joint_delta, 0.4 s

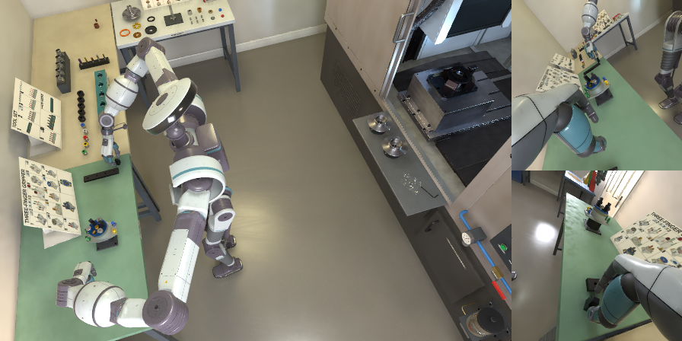R joints 93 85 -122 111 113 -29 -57, 450 -423 49, 0 0 -100, 52 85 0, 18, tips 21 31 153, 23 85 155, 9 54 93. L joints 111 71 -121 107 125 -52 -69, 545 328 212, 3 1 -100, -6 100 1, 19, tips 22 -31 153, 23 -85 155, 9 -55 93. Torso joints 569. Base. Camera -76 993 1805, -11 -52 -84, -96 28 -5

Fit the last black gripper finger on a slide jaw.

R494496500496505506493500t500500500i500500500m500500499 Lt500500500i500500500m500500500 B500500500
